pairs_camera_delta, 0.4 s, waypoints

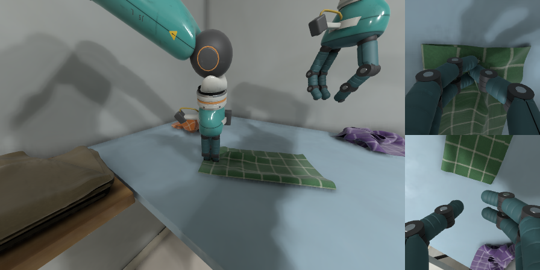R 277 -90 290, 1 93 37, -17 -36 92, 21, tips 0 -19 146, 12 18 147, -12 19 147. L 27 54 368, 5 80 60, 17 -60 78, 0, tips 0 5 146, 12 -2 147, -12 -4 147. Base. Head 10 22. Camera 173, 0 -93 -38

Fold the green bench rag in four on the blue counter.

R: position x=+0 y=+0 z=+0 rotation rx=+0.0 ry=+0.5 rz=+0.2 grip=+1 index index_x=+0 index_y=+0 index_z=+0 middle middle_x=+0 middle_y=+0 middle_z=+0 | L: position x=+0 y=-3 z=+6 rotation rx=-0.1 ry=+0.0 rz=+0.0 thumb thumb_x=+0 thumb_y=-30 thumb_z=-20 index index_x=+0 index_y=+24 index_z=-15 middle middle_x=+0 middle_y=+25 middle_z=-14 | base forward=+0 left=+0 turn_left=+0.0 | head pan=+0.3 tilt=+0.0
